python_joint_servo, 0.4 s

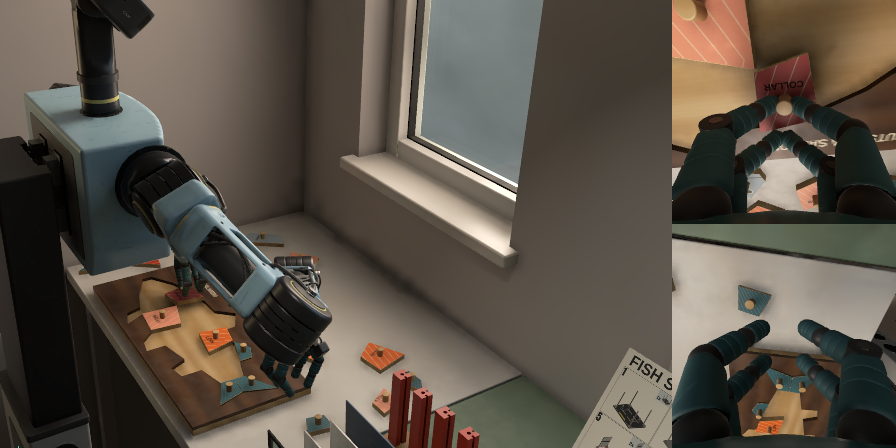R joints 22 75 -63 136 50 -75 -125, 275 -249 948, 0 0 -100, -99 -12 0, 23, tips 19 -20 131, 19 20 131, -19 20 131, -19 -20 131. L joints -14 44 -21 118 33 -84 -65, 305 266 872, 0 0 -100, 14 99 0, 7, tips 19 12 130, 19 -11 131, -19 -7 130, -19 4 131. Torso joints 861. Base. Camera -353 -1300 1872, 50 74 -44, 84 -55 3
right.servo_j([0.388, 1.305, -1.096, 2.366, 0.879, -1.302, -2.183])
right.gripper.move(0.023)
right.move_thumb(0.019, -0.020, 0.131)
right.move_index(0.019, 0.020, 0.131)
right.move_middle(-0.019, 0.020, 0.131)
right.move_ring(-0.019, -0.020, 0.131)
left.servo_j([-0.253, 0.771, -0.363, 2.053, 0.577, -1.471, -1.132])
left.gripper.move(0.007)
left.move_thumb(0.019, 0.012, 0.130)
left.move_index(0.019, -0.011, 0.131)
left.move_middle(-0.019, -0.007, 0.130)
left.move_ring(-0.019, 0.004, 0.131)
torso.move(0.861)
base.move(0.000, 0.000, 0.000)

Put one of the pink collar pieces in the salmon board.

left.servo_j([-0.245, 0.757, -0.380, 2.018, 0.564, -1.446, -1.141])
left.gripper.move(0.000)
left.move_thumb(0.019, 0.004, 0.127)
left.move_index(0.019, 0.002, 0.125)
left.move_middle(-0.019, 0.005, 0.125)
left.move_ring(-0.019, -0.008, 0.125)
